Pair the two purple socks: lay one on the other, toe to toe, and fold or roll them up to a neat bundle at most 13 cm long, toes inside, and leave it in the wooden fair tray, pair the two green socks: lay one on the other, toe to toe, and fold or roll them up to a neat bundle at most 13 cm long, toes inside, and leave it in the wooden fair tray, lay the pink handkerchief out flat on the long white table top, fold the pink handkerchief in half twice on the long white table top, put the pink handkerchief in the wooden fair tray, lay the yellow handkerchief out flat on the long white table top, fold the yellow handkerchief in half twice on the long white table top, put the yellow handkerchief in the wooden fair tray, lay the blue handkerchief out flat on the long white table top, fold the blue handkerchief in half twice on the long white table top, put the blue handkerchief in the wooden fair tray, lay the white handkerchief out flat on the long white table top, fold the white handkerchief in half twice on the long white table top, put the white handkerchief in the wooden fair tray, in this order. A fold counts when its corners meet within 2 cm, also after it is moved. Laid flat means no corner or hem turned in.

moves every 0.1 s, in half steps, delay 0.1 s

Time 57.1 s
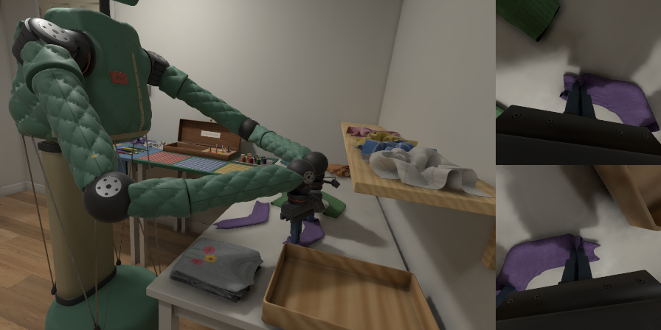C515 R546606438505600495429500430003e425559396 L567606477506600500492500400003e504539589

hold
L497504500
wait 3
R496484502 L497484500
R496466502 L494466501
R494454501 L493454502
R490454502 L490456502
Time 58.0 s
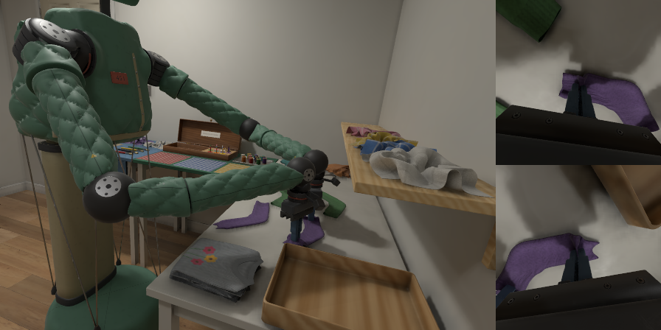C515 R546602438505600495429500430003e426558395 L567602477506600500492500400003e504537590

R489462504 L489462504
R488474506 L488474506500502497500
R482484509500504500500 L484484507500504497500
R474492513500506500500 L477492510500506500500
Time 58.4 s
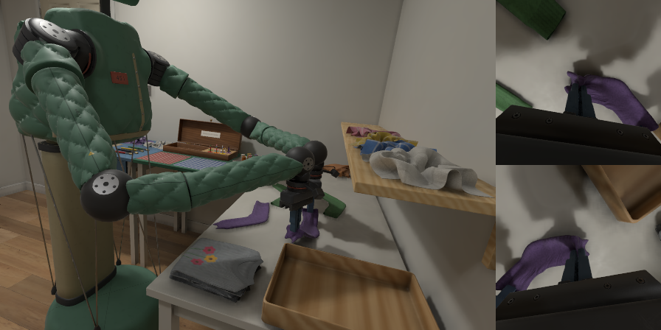C515 R544596439505600495429500430003e425557393 L565596478508600499492500400003e505535593

R459496519500506500500 L464494512
R448494523500506500500e485494477 L454494519500506500500
R435496530500506500500e480494474 L444496524500506500500
R430494533500506500500e477504481 L439496528500506500500
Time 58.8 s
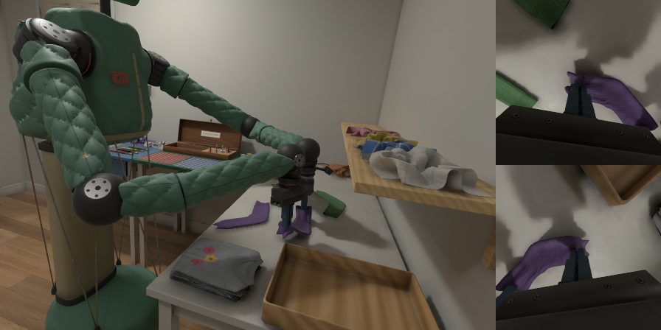C515 R535595443505600494425500433003e420557388 L557595481508600499487500401003e503536600

R424496537502506501500e475500477 L436496531502506501500
R420496538502506501500e477494474 L434496531500508503500
R423496535502506501500 L435496530499508502500
R420498538499506502500 L432498530500506500500
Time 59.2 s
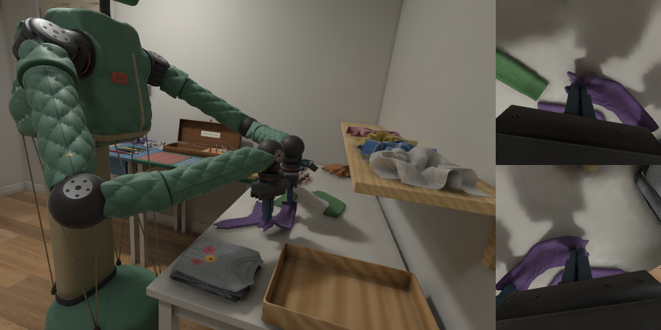C515 R522594450505600495423501436003e415557383 L546594487507600499484500401003e502537607

R431496534499508502500e485494483 L439496528500506500500
R435498533500508500500e492484478 L443498526502506501500
R450496524502506501500 L455500520502506501500
R458500520502506501500 L462500515500506500500
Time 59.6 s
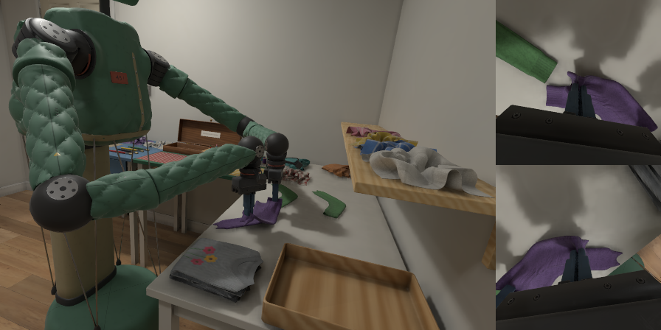C515 R505594458505600494420500441003e408557379 L532594493507600499479500402003e498539617

R472502513 L472502513
R477508510 L478508511
R484514507 L484514507
R488518506 L488516506
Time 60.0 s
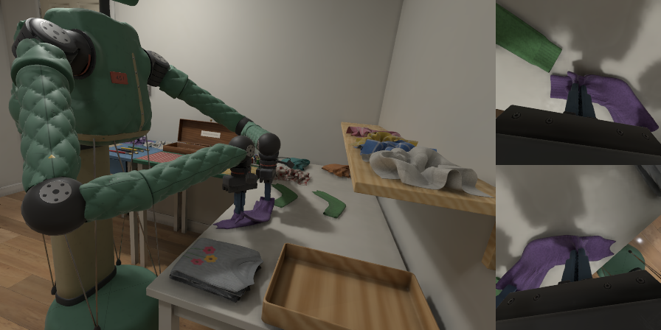C515 R500595460504600495418500442003e407559379 L527596495507600498477500403003e497540620

R492512504 L492512504500502500500
hold
R497498500
hold
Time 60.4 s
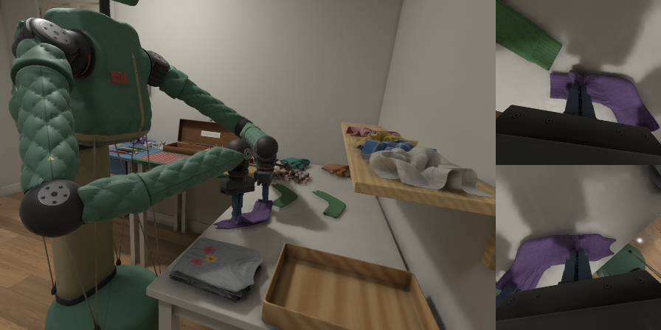C515 R499598461504600495418500442003e405560379 L526598496507600498476500403003e496541621

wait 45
R496498499
R488500498 L493502502
R484504497 L490506502
R481506498 L489508504502500501500
R483506499 L490508502
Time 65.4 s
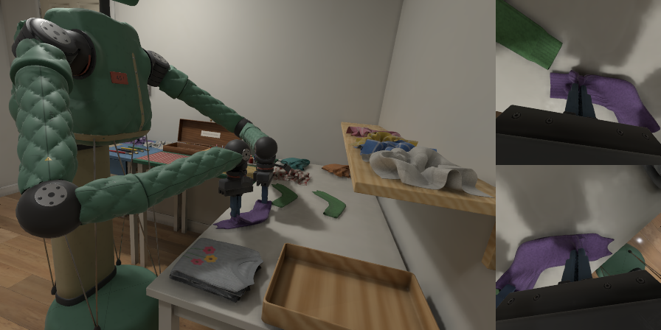C515 R497599461504600494418500442003e403561378 L525600497507600498476500403003e495542621

R487508500 L492510501
R494510501 L493512502
R499512502 L495510503
R499514504 L495512503
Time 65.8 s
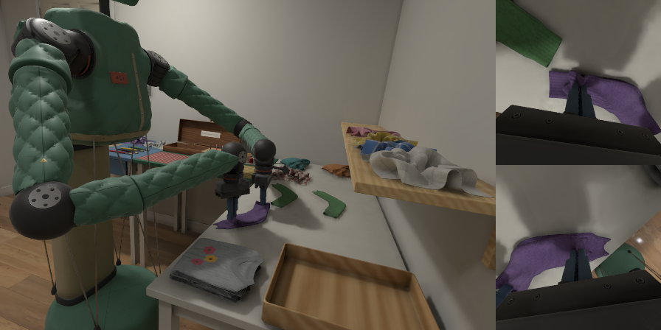C515 R495601461504600495418500442003e402561378 L524602497507600499476500403003e495542621

R501516506 L494512501
R505516507 L496512499
hold
R500502503
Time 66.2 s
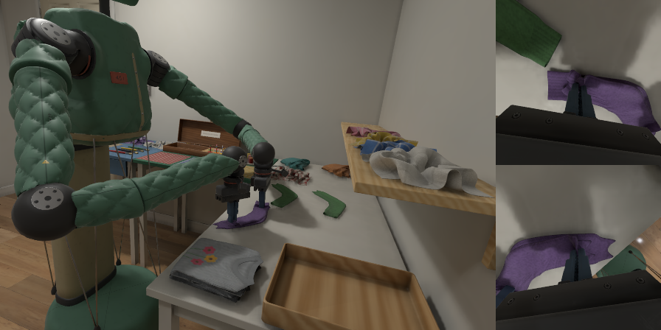C515 R496605462504600494418500442003e402563379 L523605497507600499476500403003e494544621

hold
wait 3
L499500502
hold
R498500499 L497498500
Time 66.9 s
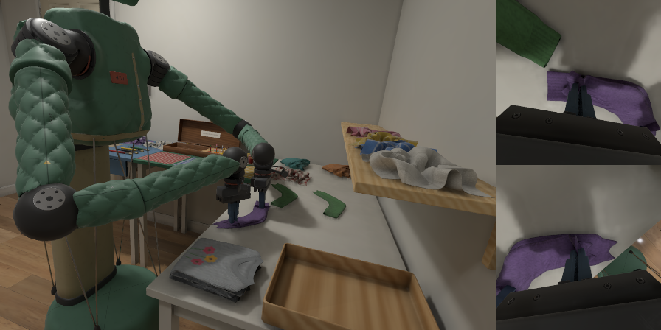C515 R496605462504600494418500442003e402563379 L523605497507600499476500403003e494544621

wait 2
R497498500500500500510 L499498502500500500510
R496498499500500500505 L499498502500500500505
R494500498500500500507 L499498504500500500509
R494500498500500500497 L501498506
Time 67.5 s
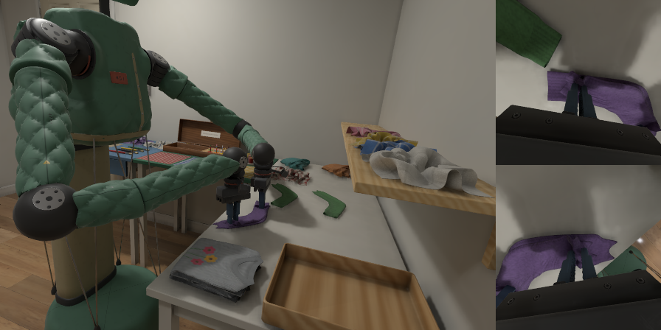C515 R496605462504600495418500442006e402563379 L523605497507600499476500403012e494544622

R494498498500500500507 L499498507500500500512
R493498497 L499498507
R493500497500500500506 L499498507500500500506
R493500497 L501498506
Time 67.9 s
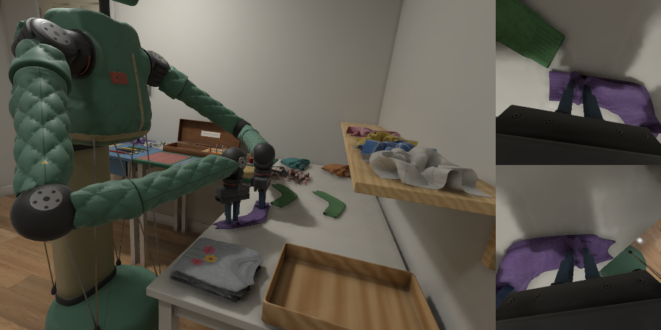C515 R495605461504600495418500442024e401563378 L523605499506600499476500403024e494543623

R493498497500500500506 L501498506500500500506
R493500497 L501498506
R494500495500500500506 L499500504500500500506
R494498495 L498500506
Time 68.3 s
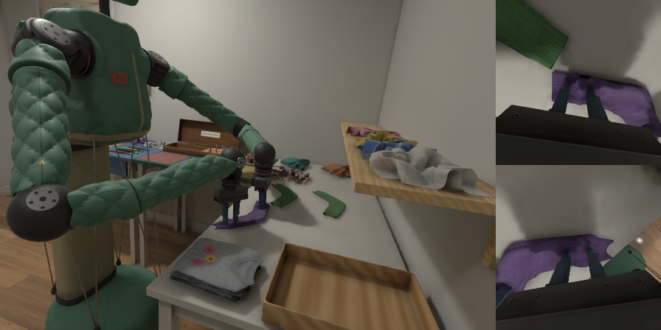C515 R494605461504600495418500442036e400563378 L524605500506600499476500403036e493543624

R493498497 L499498507
hold
hold
hold
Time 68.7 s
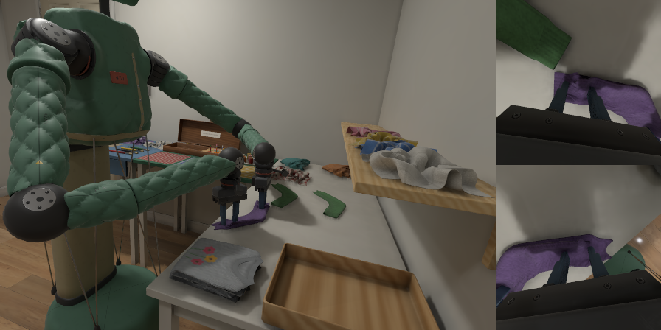C515 R493605460504600495418500442036e399562377 L524605501506600499476500403036e493543625

R498490499 L498490499
R498482499 L498480499
R498470499 L497468500
R497460500 L499460502
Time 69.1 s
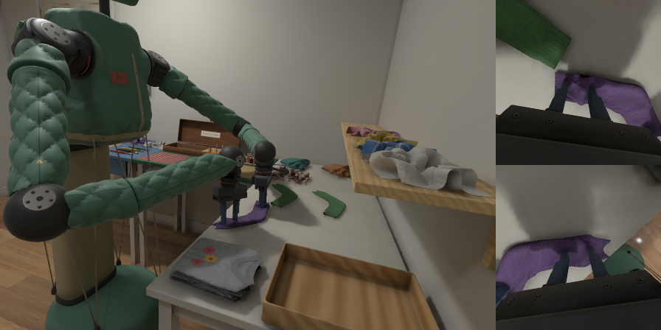C515 R493602460504600495418500442036e400562377 L524602501506600499476500403036e494542625

R495448496 L500448503
R492438494e524462480 L501438506
R489422491e529440467 L501422511
R488418490e530434465 L500418513
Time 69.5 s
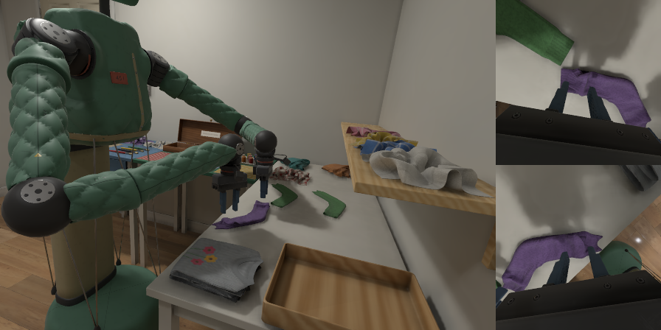C515 R492590459504600495418500442036e403554372 L524590502506600498476500403036e496537627

R491444492e520454478 L501444508
R496480499 L499478502
hold
hold
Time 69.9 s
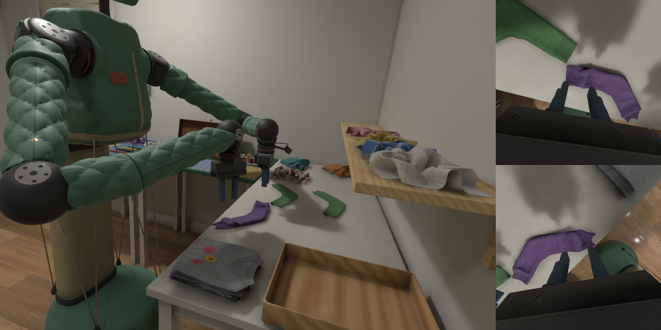C515 R491583458504600495418500442036e405548369 L525583503506600499476500403036e497534628

R497498500
hold
L497498500
L497500500
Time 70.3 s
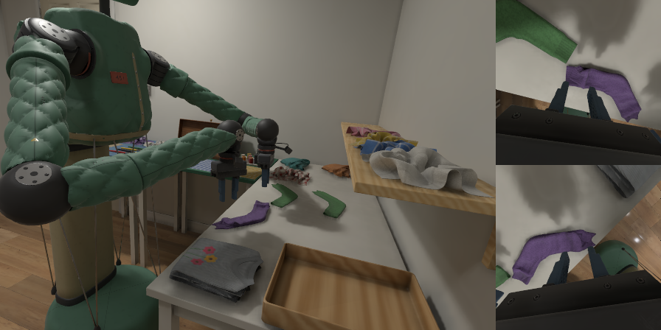C515 R491583458504600495418500442036e405548369 L525583503506600499476500403036e497534628

hold
L497498500
hold
hold
R494514501501500498500 L510484523498502496500
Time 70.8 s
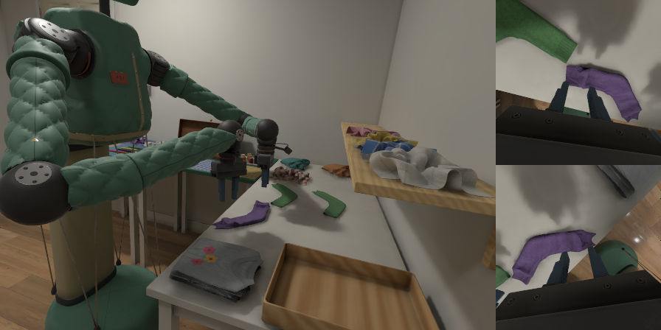C515 R491583458504600495418500442036e405548369 L525583503506600499476500403036e497534628

R493530502504502498503 L522472546498504493500
R492538501506502499500 L532466559498506493500
R494534501507502498500 L530468558498506493500
R494534501507502498500 L533468560498506493500
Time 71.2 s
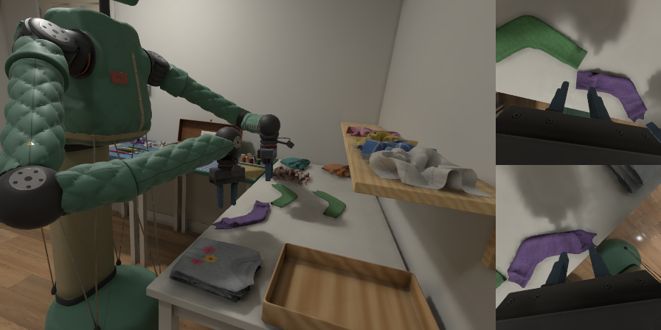C515 R490590458504600498418502443039e402550369 L530578512510599497473500404036e495530635

R494534501507502498500 L535468562499506492500
R496532502507502498500 L537470563499506492500
R497532500506502499500 L537472563498504493500
R497530500504502498500 L541472567496502492500
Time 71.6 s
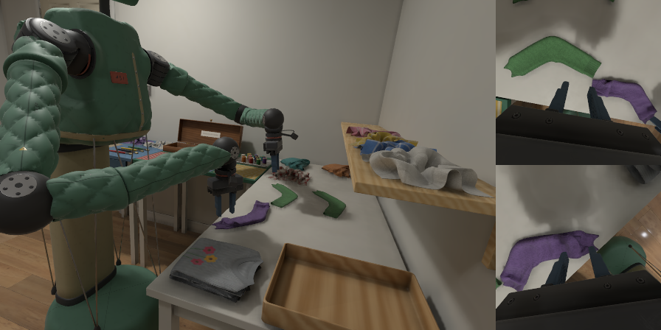C515 R489597459506600503417506445039e397554369 L537573525516599495469500405036e492524647

R497528500 L544472566496502489500
R497526500 L544474569497500487500
R498524499 L546474568497500487500e479470545
R498516499 L529482544
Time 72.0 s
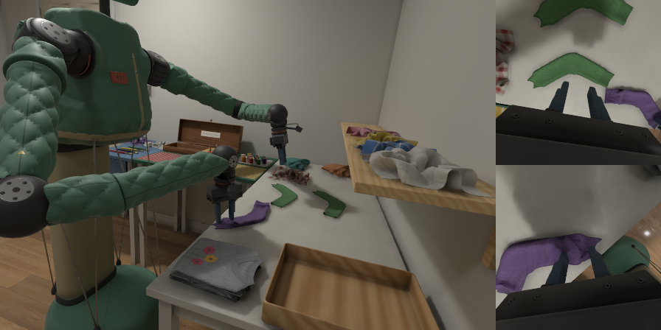C515 R489604459506600504417507445039e395557369 L548567542524597492468500405036e485516662

L510490516
hold
hold
hold
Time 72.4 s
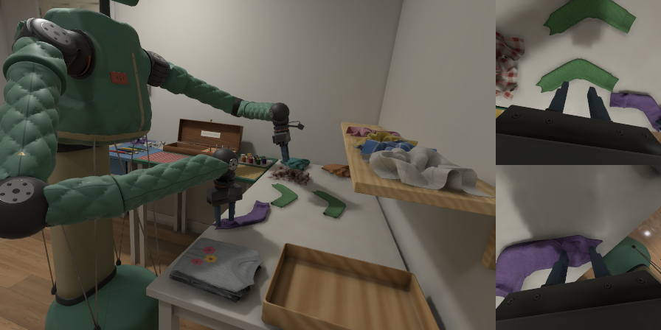C515 R489605458506600504417507445039e395557369 L550566544525597492468500405036e484515663

hold
R497498500
R497500500
R498502499
R498504499
R498504499
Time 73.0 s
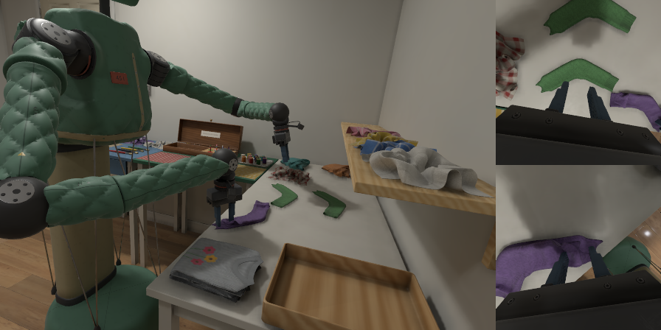C515 R489605459506600504417507445039e395557370 L550566544525597492468500405036e484515663

R498504499
hold
hold
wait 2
R500504500500500500494
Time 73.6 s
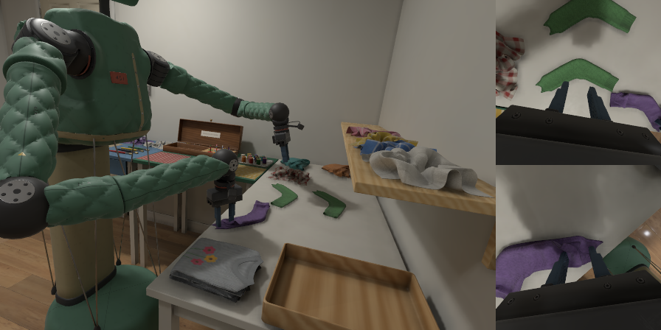C515 R489606459506600504417507445039e395557370 L550566544525597492468500405036e484515663

R503504503
R506502505501500498490
R506502505
R505502504500500497492
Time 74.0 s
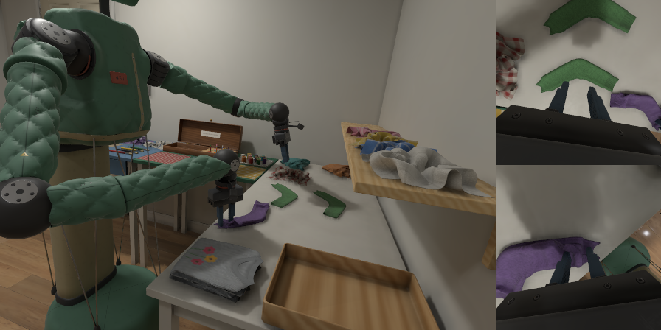C515 R490606459505600504417507445029e396557370 L550566544525597492468500405036e484515663

R505502504
R505502504500500500495
R505502504
R503500503500500500493
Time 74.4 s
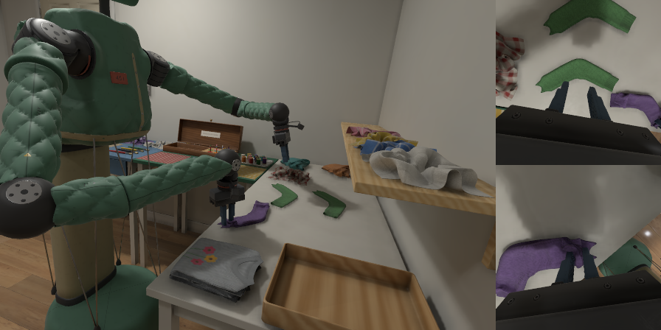C515 R492606460506600503417507445017e397558372 L550566544525597492468500405036e484515663

R503502503
R503502503500500500497
hold
R500502500
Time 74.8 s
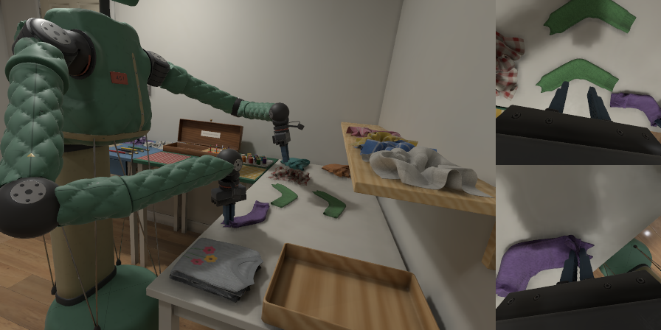C515 R493606461506600503417507445006e398558372 L550566544525597492468500405036e484515663

R500502500
hold
hold
hold
hold
hold
hold
hold
hold
hold
hold
hold
R497504500
hold
R498502499
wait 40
R502492501499498502500
R505484504496496505500
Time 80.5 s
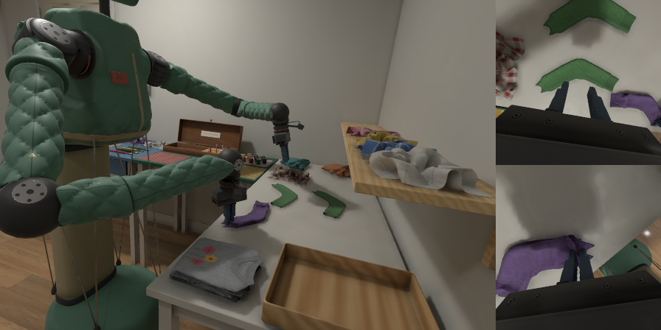C515 R493606461505600503417506445006e398558372 L550566544525597492468500405036e484515663

R508478506495496506500
R509474508494496508500
R517464511494494508500
R521460515494492508500
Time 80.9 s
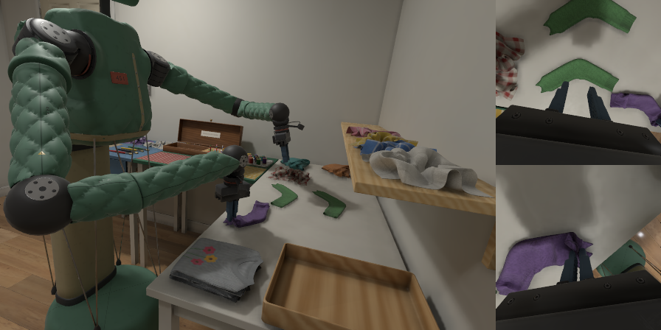C515 R495601463500600500418500442006e406556375 L550566544525597492468500405036e484515663

R525464517492490509500
R528470520492490509500e570466525
R528480520492492509500e570454518
R526490519492492509500e565460522
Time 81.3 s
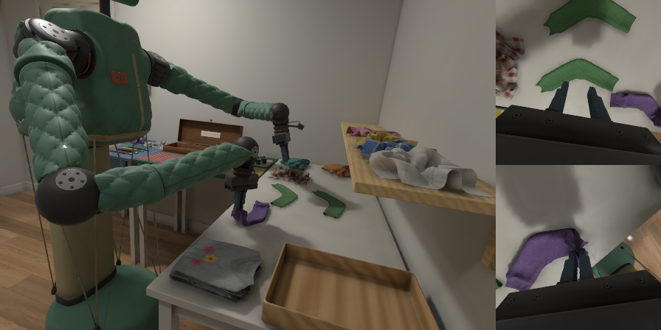C515 R500595466495600495422493437006e415552379 L550566544525597492468500405036e484515663

R522498518494492508500e558466524
R523496519494492508500e561456523
R522496518494492508500e564448523
R519496518494492508500e558450524
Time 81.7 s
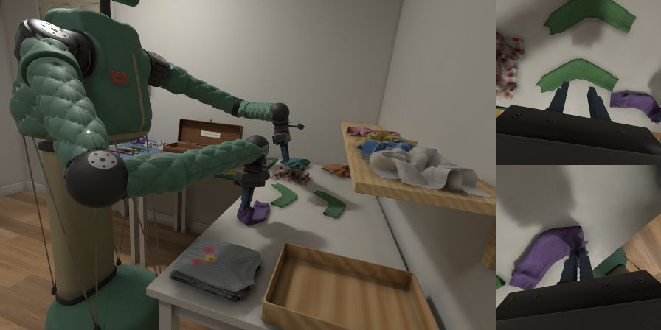C515 R506595470489599489427485434006e428543382 L550566544525597492468500405036e484515663

R511498512e539470519
R503496503
R497498497500500500500
hold
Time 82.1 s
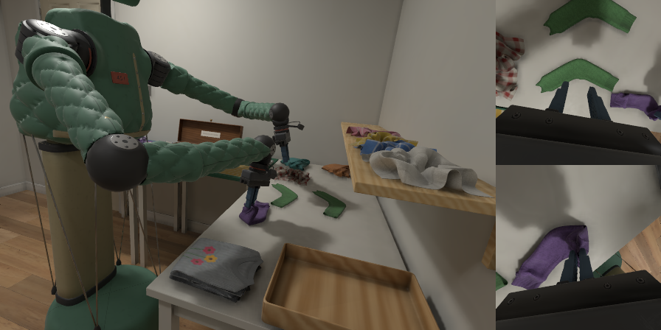C515 R509594472486598486430480432006e435535384 L550566544525597492468500405036e484515663

R497498500
R504502508497496503500
R516506521493492505500e540488537
R523508526491488508500e556466542
